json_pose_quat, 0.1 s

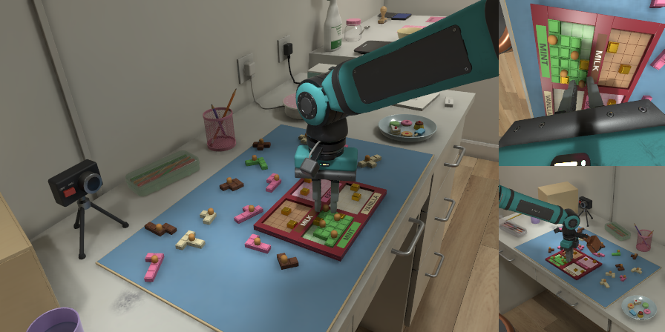R 606 -155 38, 0 0 -100, 91 42 0, 20. Camera 261 430 527, 59 -64 -50, -77 -64 -9
{"arm": {"position": [0.606, -0.155, 0.038], "rotation": [0.001, -0.538, -0.843, 0.000], "gripper": 0.020}}

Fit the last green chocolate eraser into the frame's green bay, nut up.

{"arm": {"position": [0.608, -0.156, 0.055], "rotation": [0.000, -0.538, -0.843, 0.000]}}
